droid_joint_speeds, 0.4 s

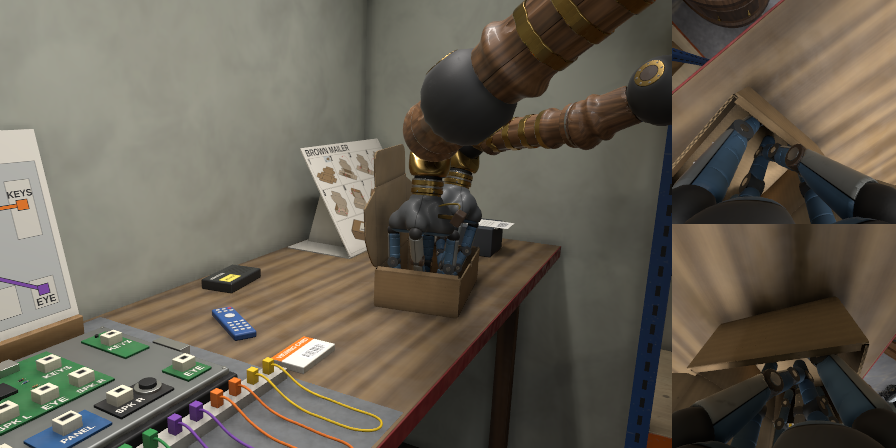R joints -20 52 40 34 -13 -84 -158, 828 -48 36, -6 31 -95, -89 42 19, 0, tips 0 28 160, 29 8 188, -1 37 191, -32 4 190. L joints 16 53 -77 61 48 -93 -14, 731 98 40, -10 17 -98, -54 82 20, 0, tips 0 -29 159, 36 -11 190, -1 -36 190, -33 -10 189. Torso joints 445. Base. Camera -34 815 401, 80 -55 -22, -57 -82 1

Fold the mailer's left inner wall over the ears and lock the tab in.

[0.00, 0.00, 0.00, 0.00, 0.00, 0.00, 0.00, 1.00, 0.000, 0.000, 0.000, -0.004, -0.001, 0.001, 0.000, 0.003, 0.000, 0.000, 0.000, 0.000, -0.02, 0.00, 0.01, -0.02, 0.00, 0.01, 0.00, 1.00, 0.000, -0.007, -0.007, -0.010, 0.008, 0.000, 0.000, -0.005, 0.002, 0.003, 0.008, -0.002, 0.000, 0.000, 0.000, 0.000]
